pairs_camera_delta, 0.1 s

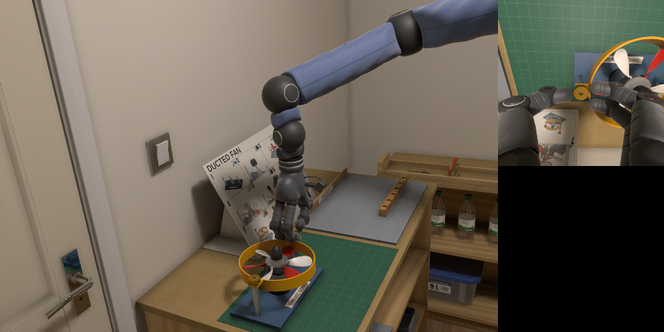R 118 173 1208, 9 94 34, -53 33 -78, 27, tips 0 -26 158, 15 24 160, -15 24 160. Base. Camera 705, -10 -93 -35

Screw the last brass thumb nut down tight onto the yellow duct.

position x=-1 y=-1 z=+0 rotation rx=-2.2 ry=-22.7 rz=-9.0 grip=-1 thumb thumb_x=+0 thumb_y=+0 thumb_z=+0 index index_x=+0 index_y=+0 index_z=+0 middle middle_x=+0 middle_y=+0 middle_z=-1 | base forward=+0 left=+0 turn_left=+0.0
